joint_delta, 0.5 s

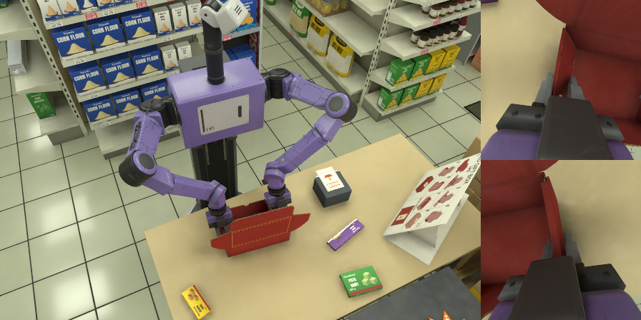R joints 105 24 38 121 -117 -61 137, 421 -123 822, 40 -2 -92, -6 -100 -1, 21. L joints 107 28 41 122 -114 -60 125, 437 112 849, 40 -3 -91, -6 -100 0, 32. Torso joints 796. Base. Camera 1141 -296 2181, -60 21 -77, 35 94 -1

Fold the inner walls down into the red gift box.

R488496498491484494513500 L458497484467455517503485 B500500500
